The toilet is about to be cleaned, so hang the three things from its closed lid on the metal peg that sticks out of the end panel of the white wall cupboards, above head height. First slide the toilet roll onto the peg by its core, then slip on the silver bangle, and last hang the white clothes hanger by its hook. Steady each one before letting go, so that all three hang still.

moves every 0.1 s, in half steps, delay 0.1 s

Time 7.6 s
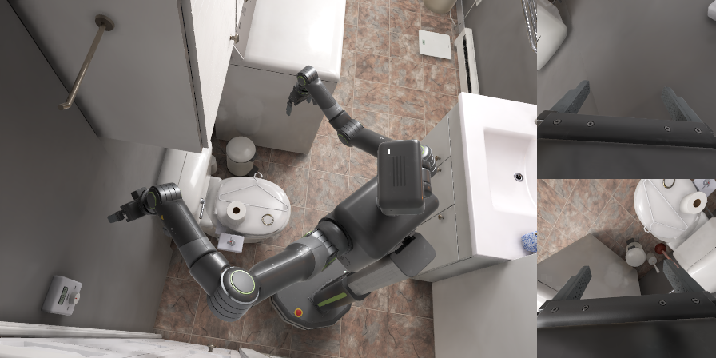C566 R566844491500600500421500439110e615814443 L423761342436575518431456442110e500710271

L542504615538542526500
L557490615546542522500
L554474601550536513500
L538462578549526503500
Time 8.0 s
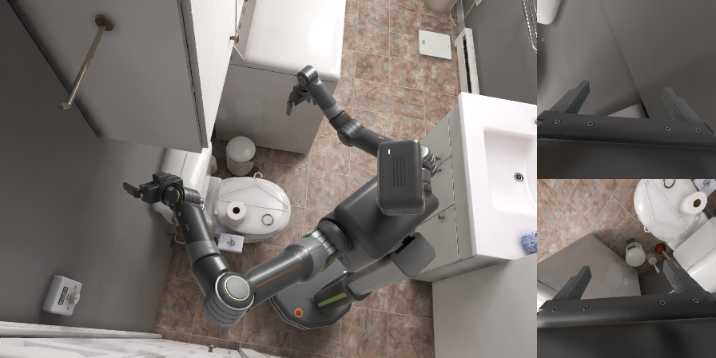C566 R567844491500600500421500439110e615814443 L431761364436554554424459450110e499712270

L520458553545518492500
L508456537539512486500
L502458528533510484500
L507466522526512479500
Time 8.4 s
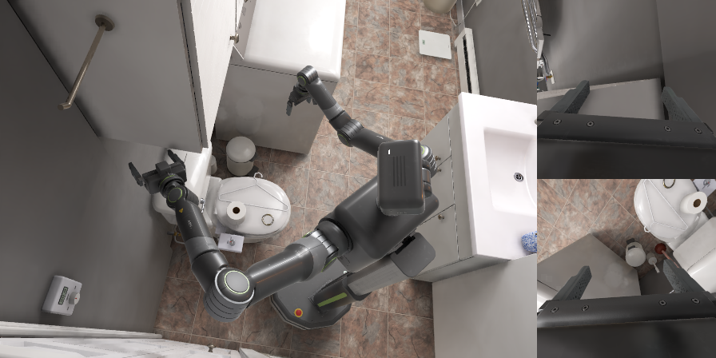C566 R566844491500600500421500439110e615814443 L434753376448537577415483451109e499710273

R504500501 L511464522523510474500
R509504508 L518468527519510469500e505478525
R514506512 L526472530514508466500
L532476527509504462500
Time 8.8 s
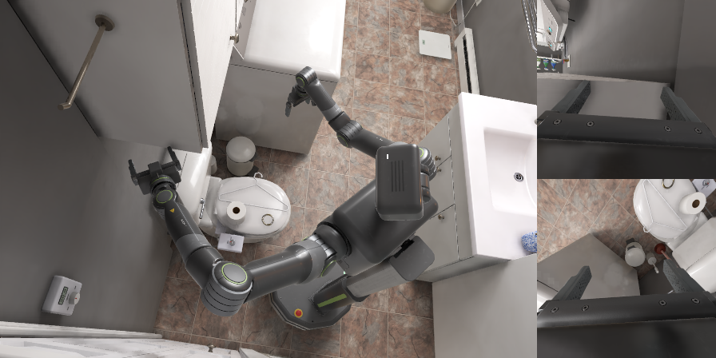C566 R565843490501600500421501439110e615813443 L434753378463538585409502459106e499706278

L539480525506500460500
L544486521501498457500
L549494514496496456500
L550502508492494458500
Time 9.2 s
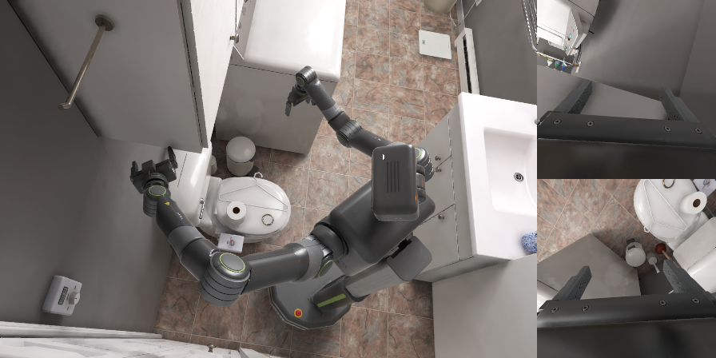C566 R565843490501600500421501439110e617814443 L436756378477551583411523462103e500703283

L549510500487492462500
L547518491482492466500
L544526486478494468500
L531530480477494474500
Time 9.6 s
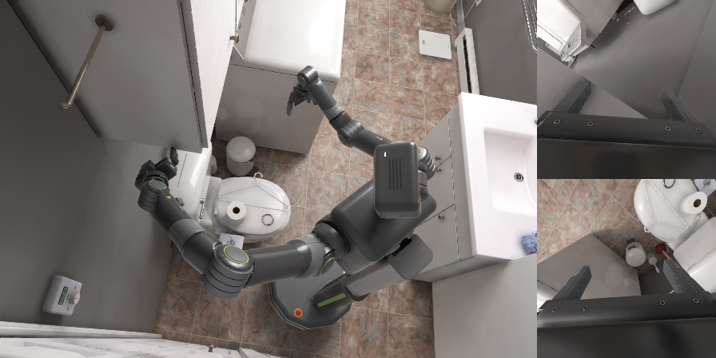C566 R567844491500600500421500439110e617814443 L440759376487564576423541452107e500702286

R497500501 L514532476476492478500
R493498500 L498528472475490483500
R489498495 L490520466480488486500
R493496493 L494512467485490490500
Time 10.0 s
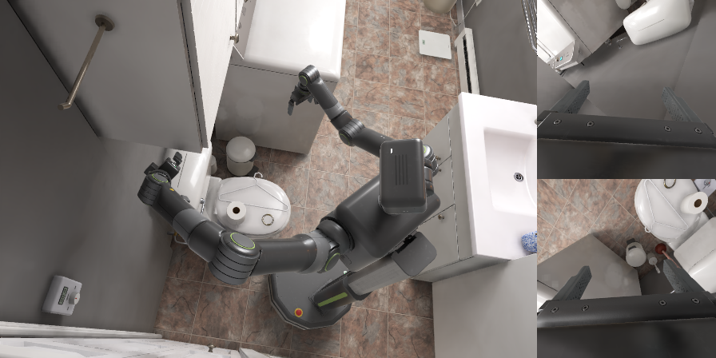C566 R568844492500600500421500439110e616814443 L443765372494578563433544440110e500701290

L503506471488492492500
R508496496 L508500481490494493500
R510500500 L512498494493496495500
R511500505 L511498505
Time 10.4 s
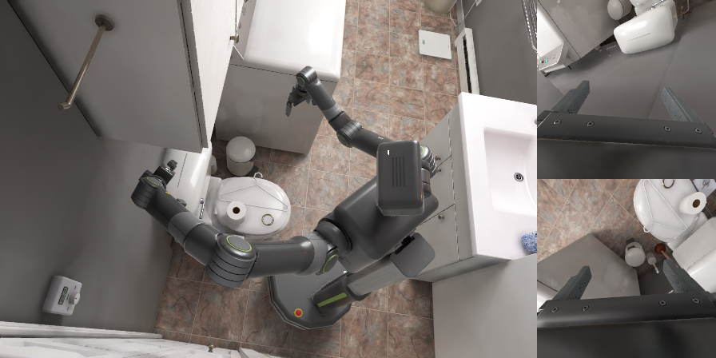C566 R566844490500600500421500439110e615814442 L442767366496583556441543432110e500701290

L507500505
hold
hold
hold
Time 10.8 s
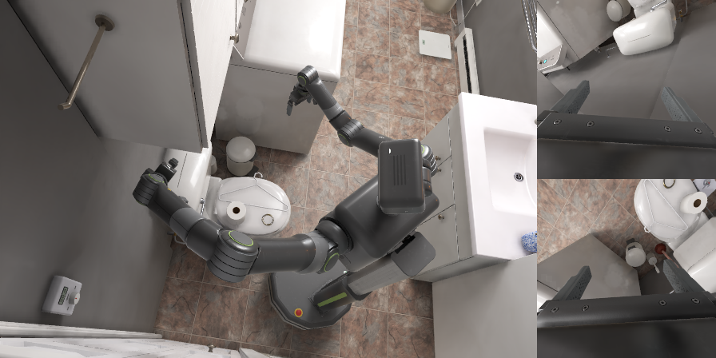C566 R567844491500600500421500439110e616814442 L442767367496583555441542432110e500701291

hold
hold
L510494500
L512494496
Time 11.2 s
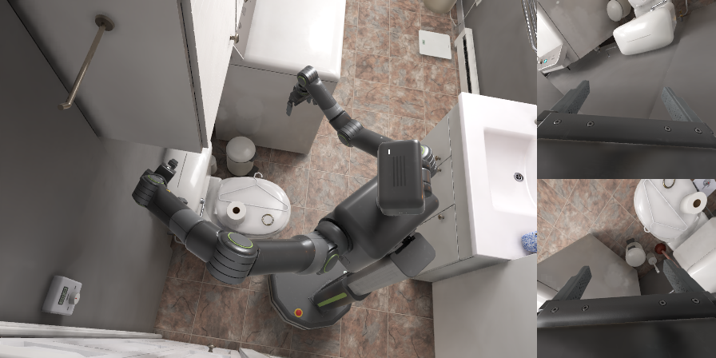C566 R567844491500600500421500439110e616814442 L442767367496583555441542432110e500701290

hold
hold
hold
hold
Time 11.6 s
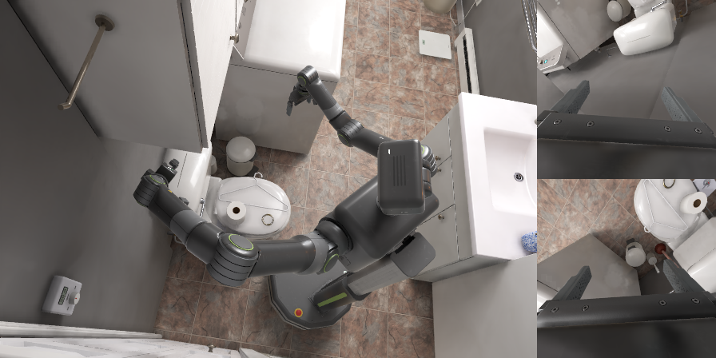C566 R567844491500600500421500439110e616814442 L443767367496583555441542432110e500701289

hold
R503502499 L506500499
R503508499e496506502 L507506497e499508512
R504516498e496516502 L507514497e499518512
R504522498e496522502 L505522496e499524512
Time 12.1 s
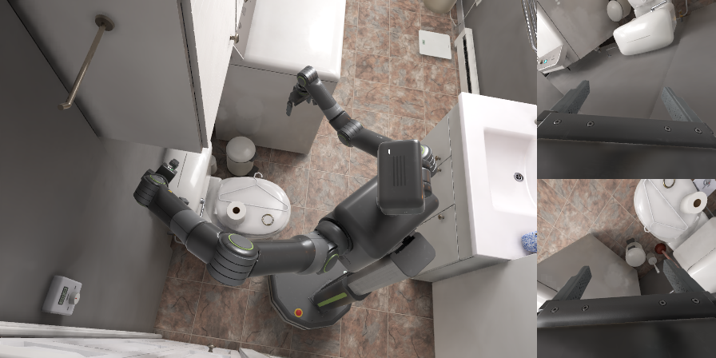C566 R567845491500600500421500439110e616815442 L443768367496583555441542432110e500702289

R503528499e496526502 L504526498e498528513
R503536499e496532502 L506534499e498534513
R503542499e496536502 L506540499e498538513
R504548501e497538501 L507546497e496540512
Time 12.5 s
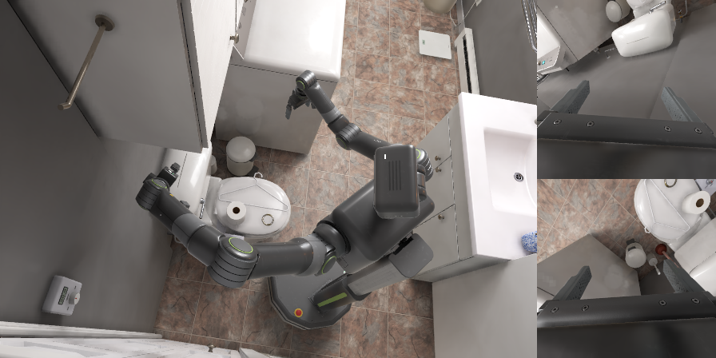C566 R567852491500600500421500439110e616822442 L443774367496583555441542432110e500709289

R504548498e497538501 L505546496e496540512
R504540498e497536501 L505540496e498538513
R503534499e496534502 L504536498e499536512
R503536499e496534502 L506536499e501536513
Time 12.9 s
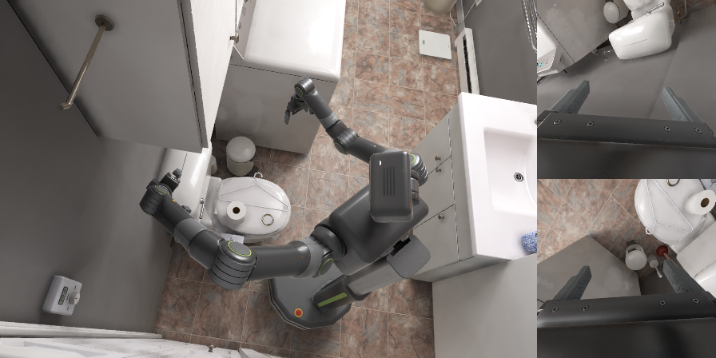C566 R567862491500600500421500439110e616831442 L443785367496583555441542432110e500718289

R503538499e496536502 L507536497e501536513
R503540499e496536502 L507538497e499538512
R503540499e496536502 L504538498e499538512
R503538499e496536502 L504538498e499538512
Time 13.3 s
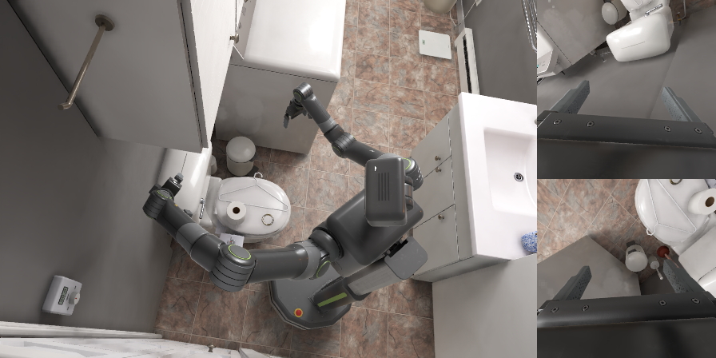C566 R567872491500600500421500439110e616842442 L443795367496583555441542432110e500729289

R503538499e496536502 L506538499e499538512
R503538499e496536502 L507536497e499538512
R504540498e497536501 L505538496e499538512
R504538498e497536501 L504538498e499538512
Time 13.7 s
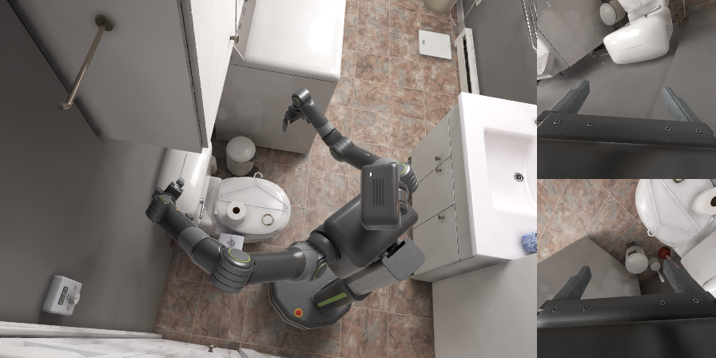C566 R567880491500600500421500439110e616849442 L443803367496583555441542432110e500736289

R503538499e496536502 L506536499e499538512
R503540499e496536502 L506538499e499538512
R503540499e496536502 L504538498e499538512
R503538499e496536502 L505538496e499538512
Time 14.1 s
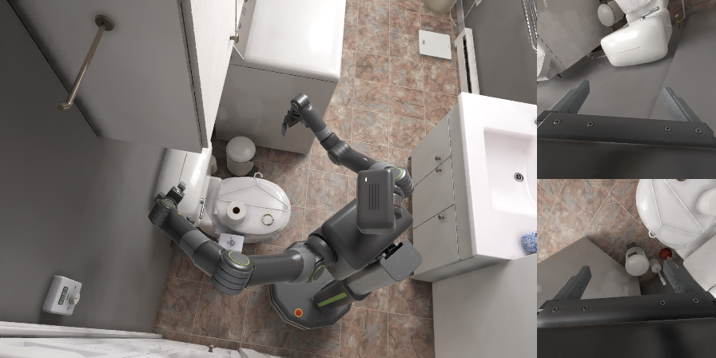C566 R567889491500600500421500439110e616858442 L443812367496583555441542432110e500745290

R503536499e496536502 L505536496e500538510
R503538499e496536502 L506538499e499538512
R503538499e496536502 L506536499e499538512
R503538499e497536501 L504538498e499538512
